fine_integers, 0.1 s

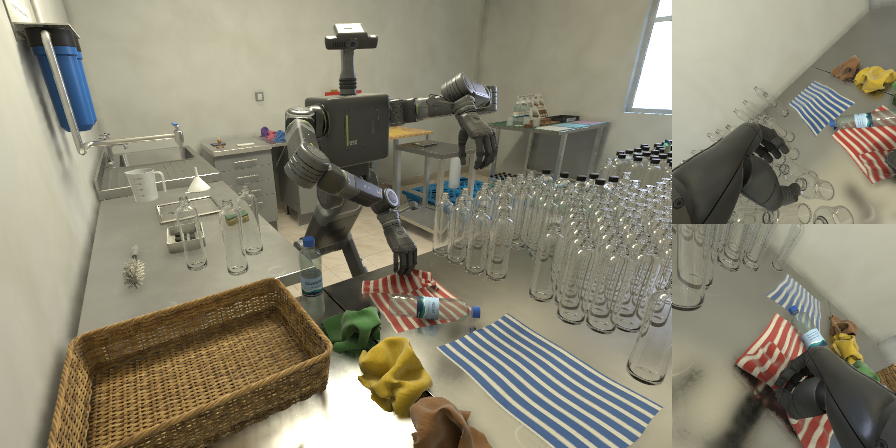R 424 -114 42, 2 0 -100, 98 -19 2, 0, tips 16 45 121, 21 58 125, 4 55 124, -13 55 122, -28 56 110. L 503 54 363, 0 0 -100, -98 22 0, 45, tips 15 -17 124, 21 -77 125, 4 -77 125, -13 -77 121, -28 -79 110. Base. Camera 1122 -833 604, -77 51 -38, 57 82 -4
42448,-11383,4157,24078,19940,216,0,1574,4526,12133,2114,5764,12518,407,5493,12439,-1251,5455,12171,-2760,5622,10952,50292,5422,36268,19647,-24505,29,4528,1509,-1661,12428,2108,-7660,12511,384,-7718,12514,-1269,-7706,12130,-2796,-7928,10960,0,0,0

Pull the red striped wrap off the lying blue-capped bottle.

42398,-11384,4260,24080,19943,210,1240,1470,3179,12505,2087,5920,12542,412,5982,12529,-1216,5911,12134,-2759,6113,10954,50281,5410,36270,19648,-24508,26,4527,1519,-1637,12429,2105,-7673,12512,386,-7726,12510,-1265,-7674,12132,-2791,-7946,10959,7,3,-2
